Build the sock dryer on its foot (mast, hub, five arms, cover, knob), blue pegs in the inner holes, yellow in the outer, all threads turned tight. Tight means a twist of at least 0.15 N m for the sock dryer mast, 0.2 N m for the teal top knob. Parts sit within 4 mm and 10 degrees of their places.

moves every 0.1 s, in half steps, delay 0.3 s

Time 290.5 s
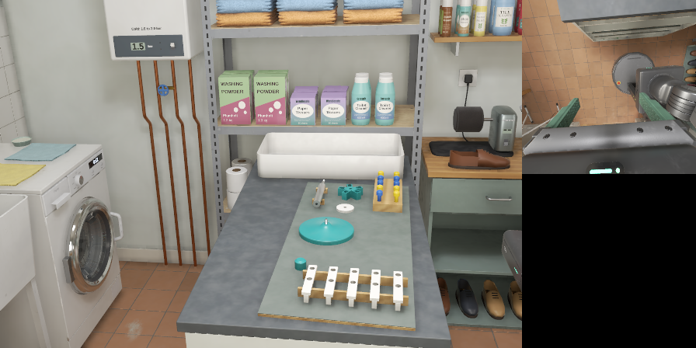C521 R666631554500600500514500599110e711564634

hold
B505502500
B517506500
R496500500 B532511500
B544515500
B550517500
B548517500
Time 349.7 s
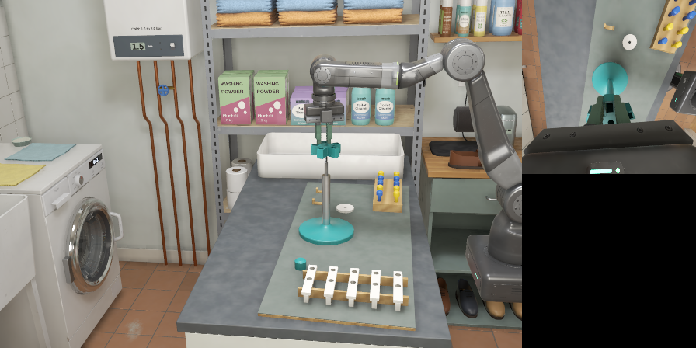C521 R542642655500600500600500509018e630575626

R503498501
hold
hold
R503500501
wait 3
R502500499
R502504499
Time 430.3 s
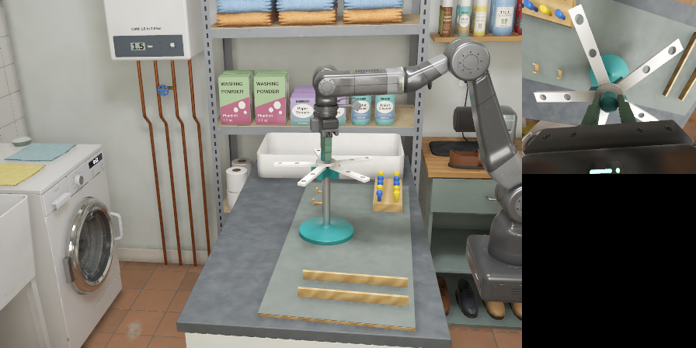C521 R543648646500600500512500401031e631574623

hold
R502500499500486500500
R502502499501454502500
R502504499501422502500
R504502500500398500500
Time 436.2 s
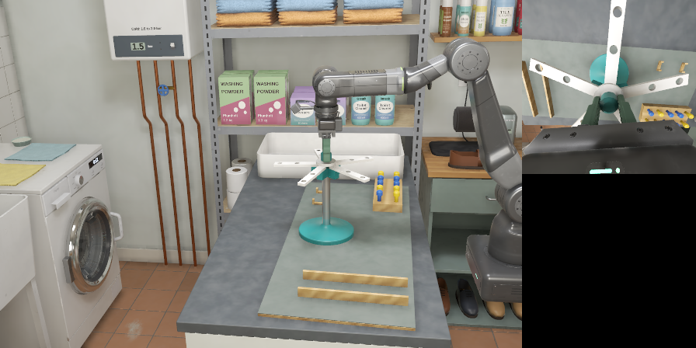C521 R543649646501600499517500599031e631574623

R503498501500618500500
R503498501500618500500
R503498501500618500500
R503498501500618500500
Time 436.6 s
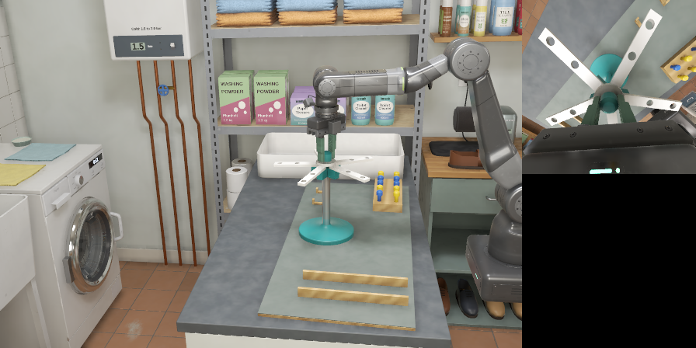C521 R543649646500600500586500551031e631574623

R503500501500618500500
R503500501500616500500
R503500501500616500500
R503500501500614500500
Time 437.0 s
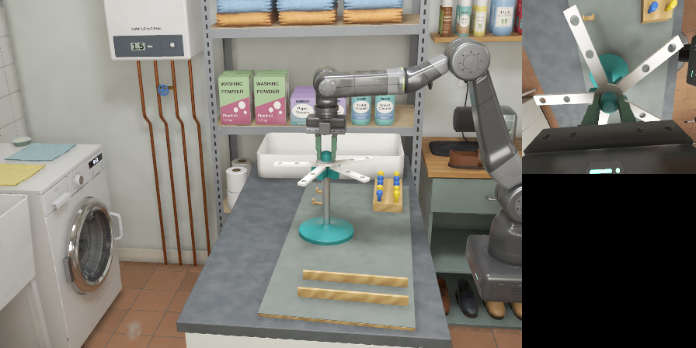C521 R543649646500600500597500477031e632574623

R503500501500602500500
R503500501500578500500
R503498501500542500500
hold
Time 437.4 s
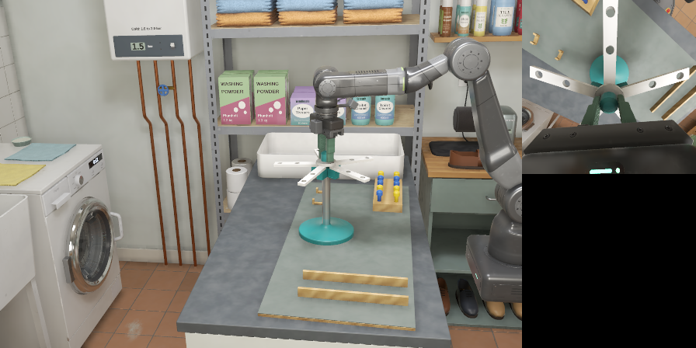C521 R543649646500600500538500407031e631574623

hold
R504498500500500500510
hold
hold
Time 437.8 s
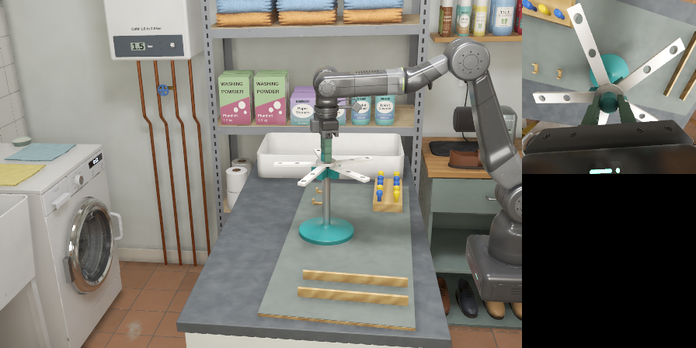C521 R543649646500600500512500401031e631574623

hold
R500500500500498500500
R500500500500470500500
R502500499500436500500
R503498498500408500500
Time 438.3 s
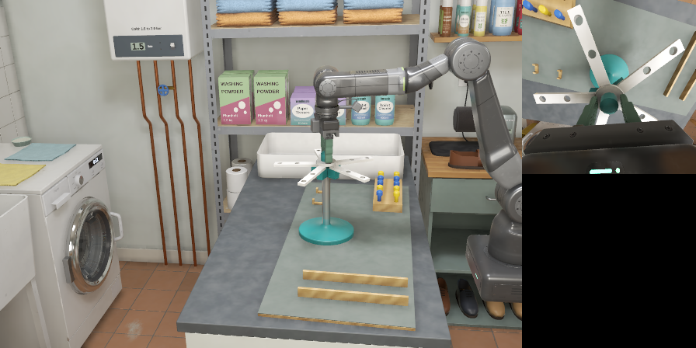C521 R543649646500600500512500401041e632574623

R502498499500392500500
R503498501500384500500
R503498501500382500500
R502498499500382500500
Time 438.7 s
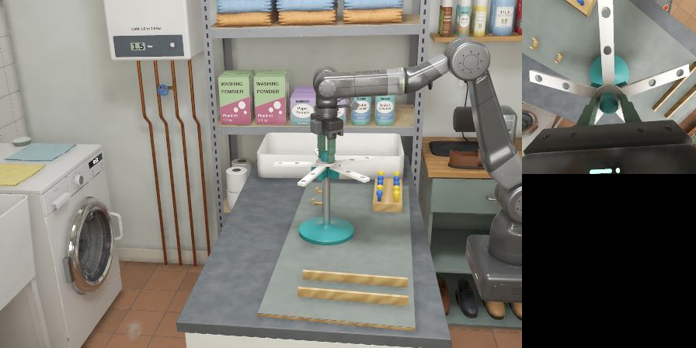C521 R543649646500600500551500414041e631574623

R502498499500382500500
R502500499500382500500
R503500501500384500500
R503498501500384500500
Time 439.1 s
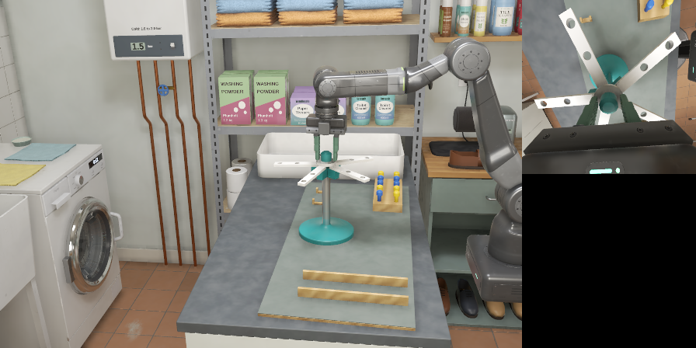C521 R543649646500600500599500483041e631574623

R503498501500382500500
R502498499500382500500
R502498499500382500500
R502498499500382500500
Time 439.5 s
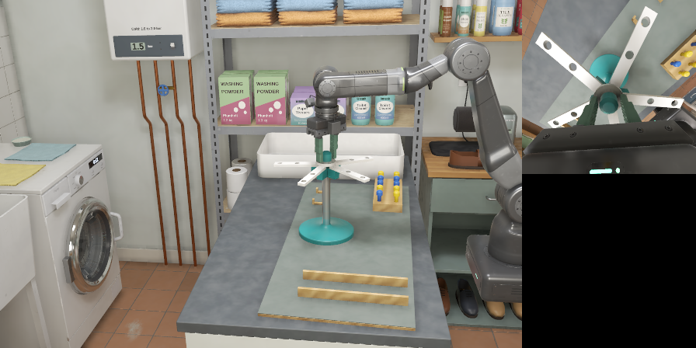C521 R543649646500600500583500555041e631574623

R503500501500384500500
R503500501500384500500
R503498501501382502500
R502498499501382502500
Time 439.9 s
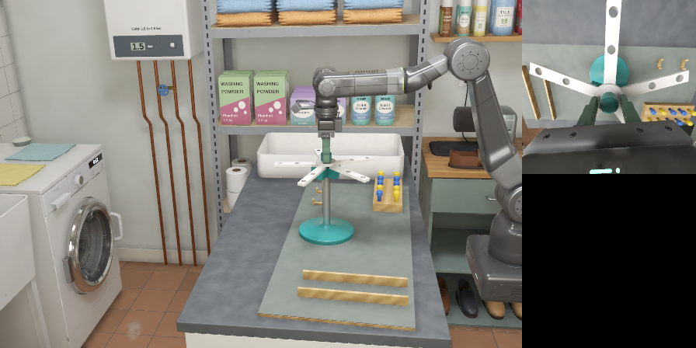C521 R543649646500600500500500600041e631574623

R503498498500382500500
R502500499502382499500
R503498501500384500500
R503498501500384500500
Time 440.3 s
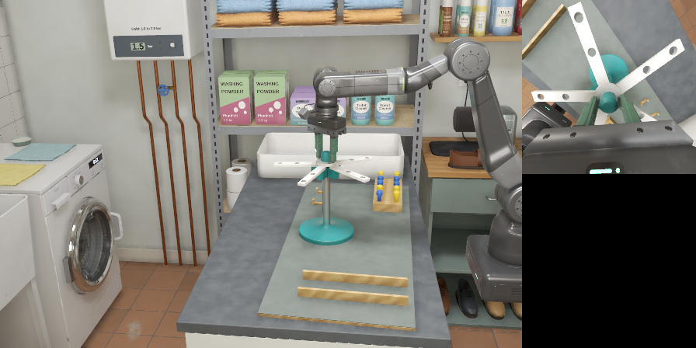C521 R543649646500600500423500564041e631574623

R503498501501382502500
R502500499501382502500
R502498499500384500500
R502498499500392500500
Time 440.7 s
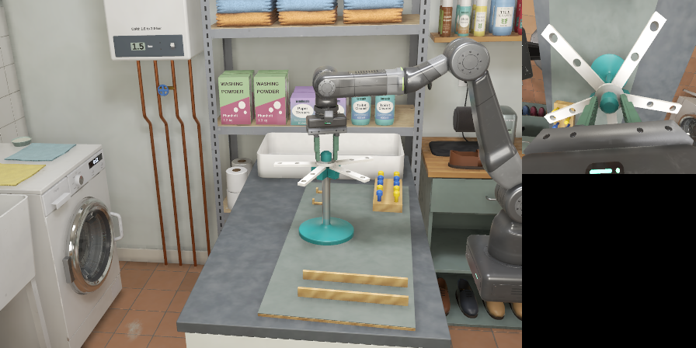C521 R543649646501600500401501483041e631574623

R503498501500406500500
R503498501500440500500
R502498499500476500500
R502500499
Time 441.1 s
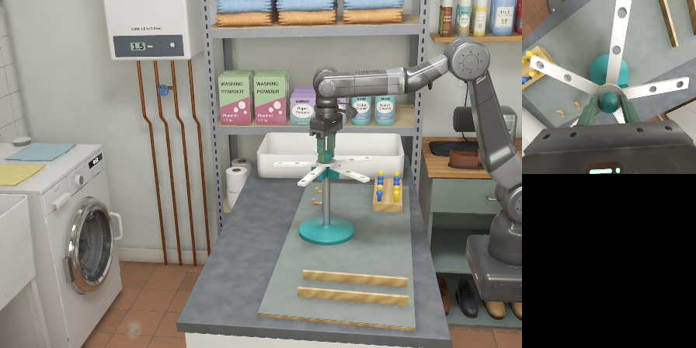C521 R543649646500600500447500415041e631574623

hold
R503498501500502500460
hold
hold
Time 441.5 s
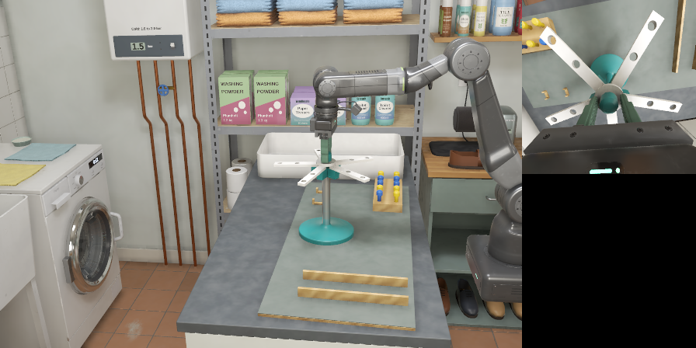C521 R543649646500600500472500404041e631574623

hold
R503500501500502500500
R503500501500528500500
R502500499500564500500
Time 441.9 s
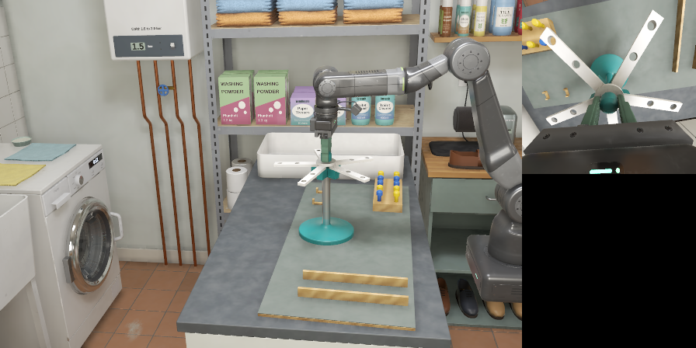C521 R543649646500600500472500404031e631574623

R502500499500594500500
R503500501500608500500
R503500501500616500500
R503500501500618500500
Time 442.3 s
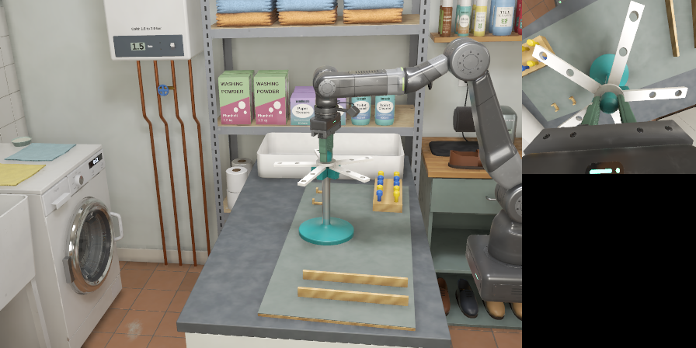C521 R543649646500600500443500418031e631574623

R503500501500618500500
R503500501500616500500
R503500501500616500500
R503500501500618500500
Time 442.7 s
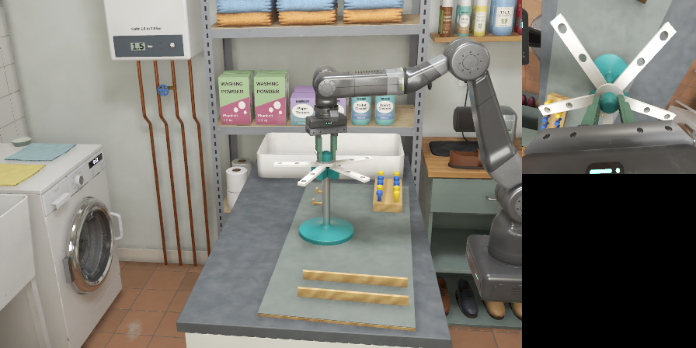C521 R543649646501600500402501478031e631574623

R503500501500618500500
R503500501500618500500
R503500501500618500500
R503500501500618500500
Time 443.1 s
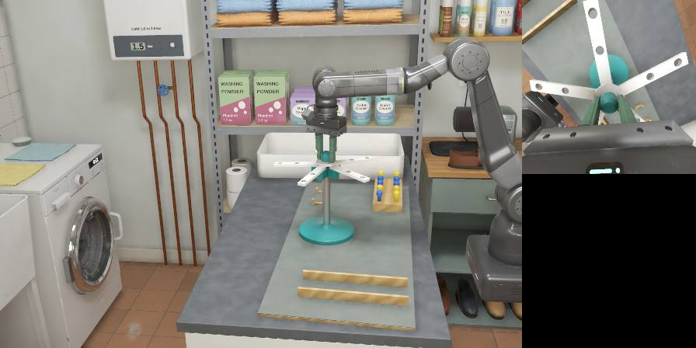C521 R543649646501600500427501569031e631574623

R504500500500618500500
R504500500500618500500
R503500501500616500500
R503500501500616500500
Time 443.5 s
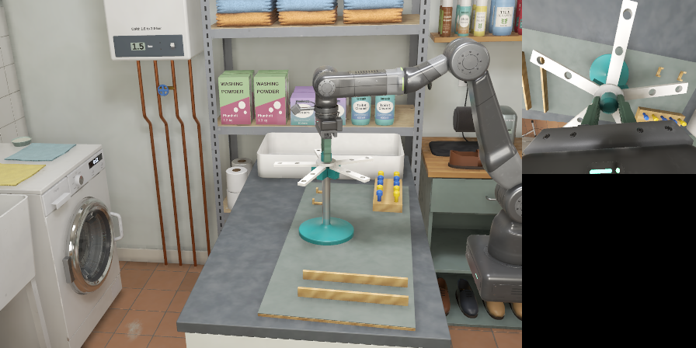C521 R543649646500600500506500600031e631574623

R503500501500618500500
R503500498500618500500
R502500499500618500500
R502500499500618500500
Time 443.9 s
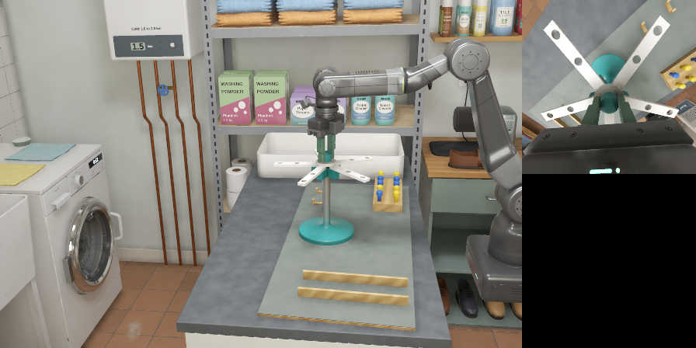C521 R543649646500600500580500560031e631574623

R503500501500618500500
R503500501500616500500
R502500499500616500500
R502500499500618500500
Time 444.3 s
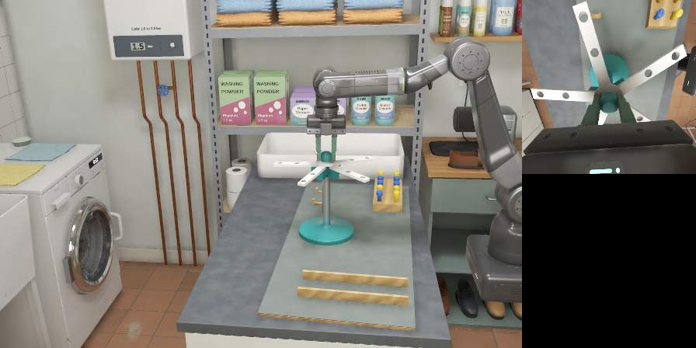C521 R543649646500600500597500477031e631574623

R502500499500608500500
R503500501500594500500
R503500501500560500500
R502500499500524500500
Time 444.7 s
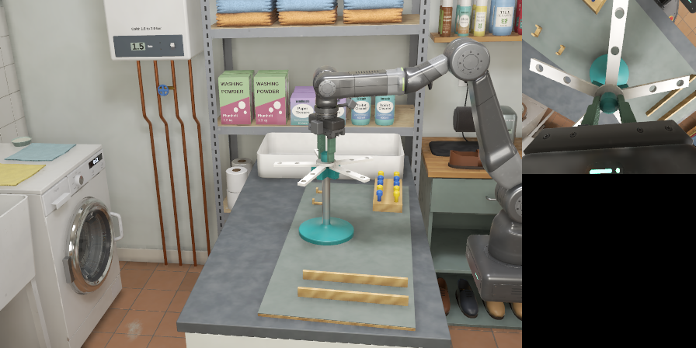C521 R543649646500600500546500411031e631574623

hold
hold
R503500501500500500510
hold
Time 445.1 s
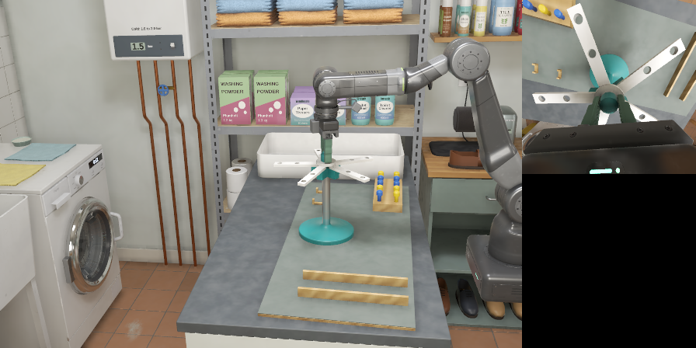C521 R543649646500600500512500401031e631574623

hold
hold
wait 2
R503498498501486502500
R502498499501454502500
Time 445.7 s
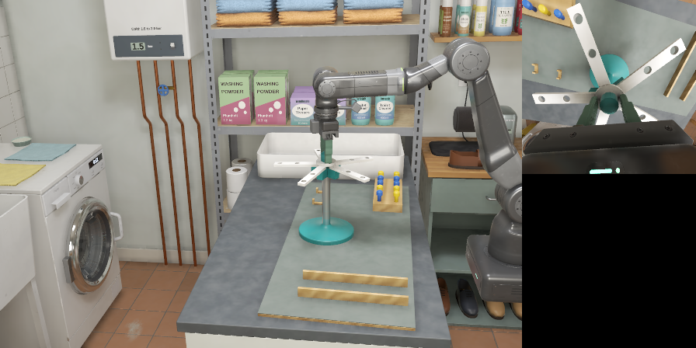C521 R543649646500600500512500401041e631574623

R502498499500420500500
R501498502500398500500
R503498501500388500500
R503498498500384500500
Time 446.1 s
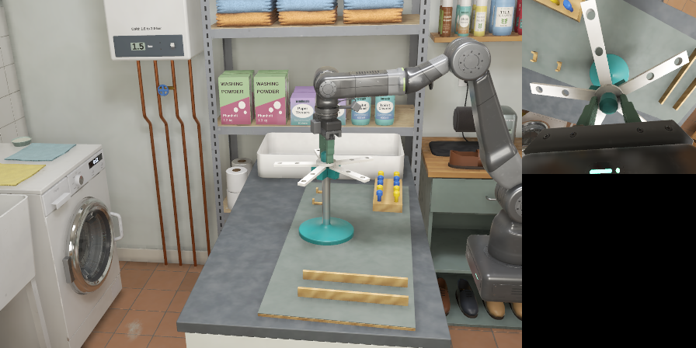C521 R543649646500600501534501406041e632574622

R502498499500382500500
R502500499500382500500
R503500501500382500500
R502498499500384500500
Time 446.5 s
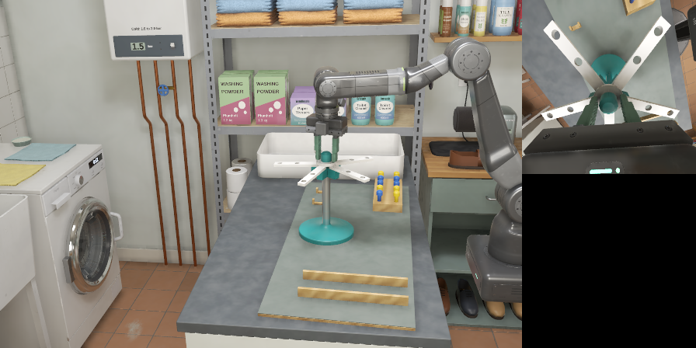C521 R543649646500600500593500462041e632574623

R502498499500384500500
R502498499500382500500
R503498501500382500500
R503498501502382499500
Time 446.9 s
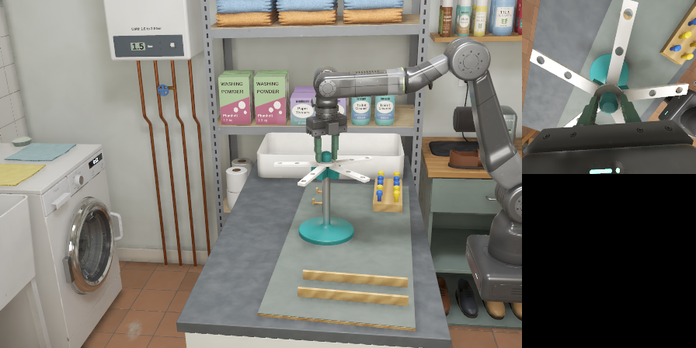C521 R543649646500600500589500546041e632574623

R503500501503382501500
R502500499500384500500
R503498501500384500500
R503498501500382500500
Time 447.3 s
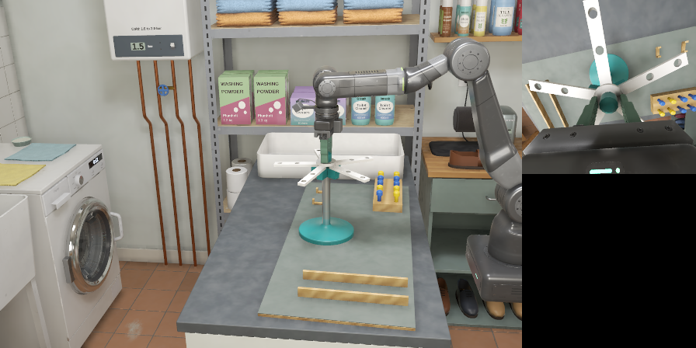C521 R543649646500600500521500598041e631574623

R503498498500382500500
R502498499500382500500
R502500499500382500500
R503500501500384500500
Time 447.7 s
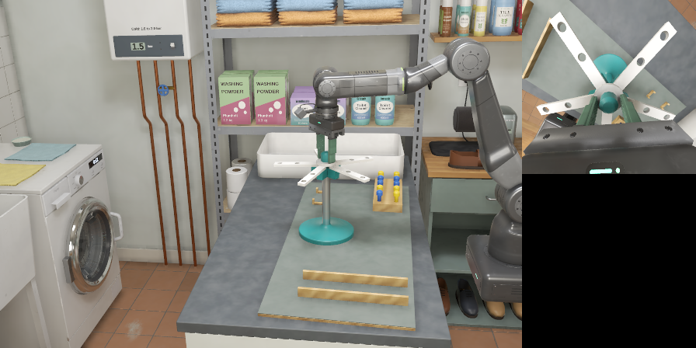C521 R543649646500600500439500579041e631574623

R503498501501384502500
R503498501501382502500
R502498499500382500500
R502498499500384500500
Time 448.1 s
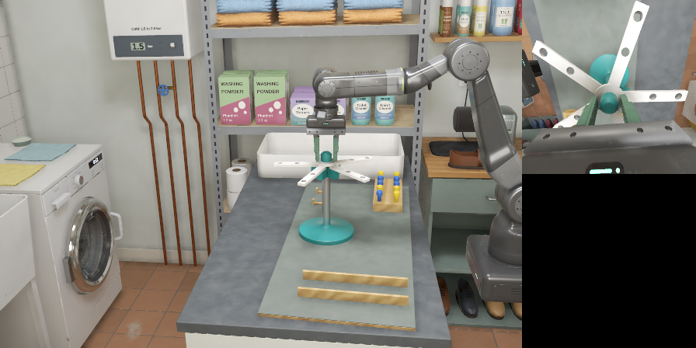C521 R543649646501600500400501505041e631574623

R502500499500388500500
R503498501501398502500
R503498501501420502500
R503498501500458500500
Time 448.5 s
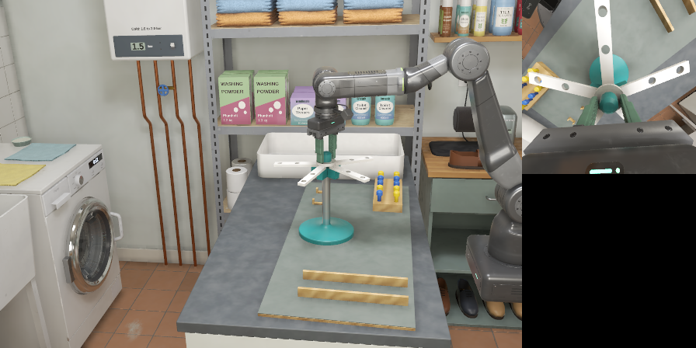C521 R543649646500600500432500427041e631574623

hold
hold
hold
R503498498500500500460
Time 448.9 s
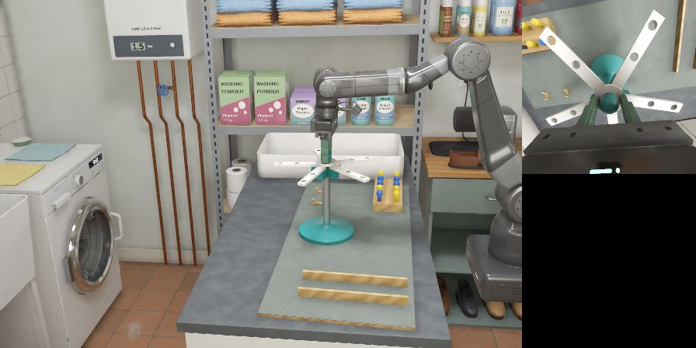C521 R543649646500600500472500404041e632574623

hold
hold
hold
hold
hold
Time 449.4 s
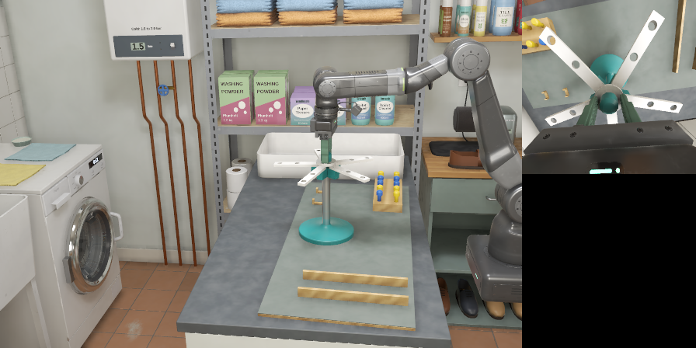C521 R543649646500600500472500404032e631574623

R503498501500514500500
R503498501500548500500
R503498501500580500500
R502498499500602500500
R503500501500612500500
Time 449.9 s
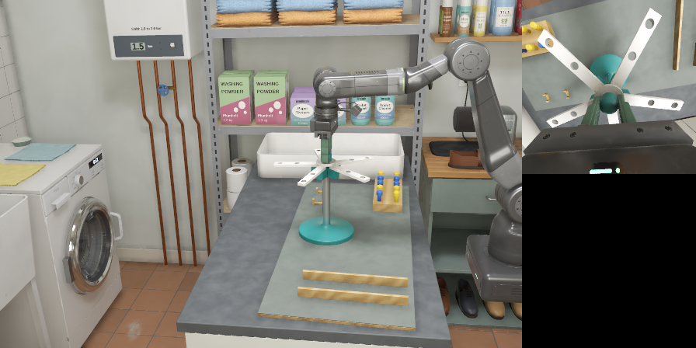C521 R543649646500600500464500407031e631574623

R503500501500616500500
R503500501500618500500
R503500501500618500500
R503500501500618500500
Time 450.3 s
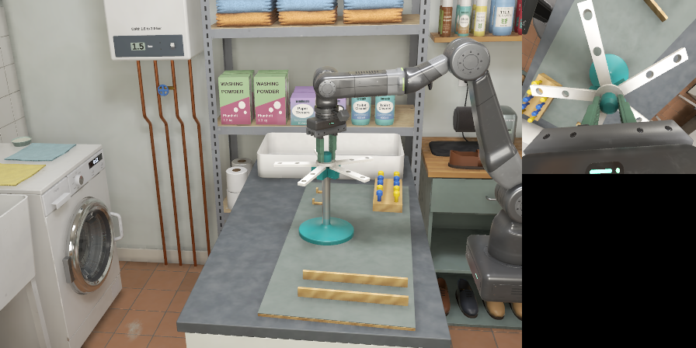C521 R543649646500600500410500457031e631574623

R503500501500618500500
R503500501500618500500
R504500500500616500500
R504500500500616500500
